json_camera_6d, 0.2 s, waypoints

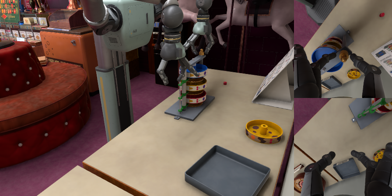R 101 -74 926, 5 90 43, 91 -22 35, 41, tips 0 -30 145, 23 102 129, 0 29 147, -23 98 133. L 278 -240 1212, 3 92 39, 99 -8 10, 36, tips 0 28 145, 23 -100 131, 0 -25 146, -23 -103 129. Base. Camera 1385, -6 -90 -43
{"right": {"position": [0.101, -0.074, 0.926], "rotation": [-0.412, -0.377, 0.830, 0.910, -0.224, 0.350], "gripper": 0.041, "thumb": [0.000, -0.030, 0.145], "index": [0.023, 0.102, 0.129], "middle": [0.000, 0.029, 0.147], "ring": [-0.023, 0.098, 0.133]}, "left": {"position": [0.278, -0.240, 1.212], "rotation": [-0.120, -0.381, 0.917, 0.992, -0.077, 0.098], "gripper": 0.036, "thumb": [0.000, 0.028, 0.145], "index": [0.023, -0.100, 0.131], "middle": [0.000, -0.025, 0.146], "ring": [-0.023, -0.103, 0.129]}, "base": [0.000, 0.000, 0.000]}

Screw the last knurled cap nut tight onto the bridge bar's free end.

{"right": {"position": [0.101, -0.074, 0.926], "rotation": [-0.412, -0.376, 0.830, 0.910, -0.223, 0.351], "gripper": 0.041, "thumb": [0.000, -0.030, 0.144], "index": [0.023, 0.102, 0.129], "middle": [0.000, 0.029, 0.146], "ring": [-0.023, 0.102, 0.129]}, "left": {"position": [0.279, -0.239, 1.212], "rotation": [-0.573, -0.298, 0.763, 0.819, -0.249, 0.518], "gripper": 0.036, "thumb": [0.000, 0.029, 0.145], "index": [0.023, -0.103, 0.129], "middle": [0.000, -0.025, 0.146], "ring": [-0.023, -0.103, 0.129]}, "base": [0.000, 0.000, 0.000]}
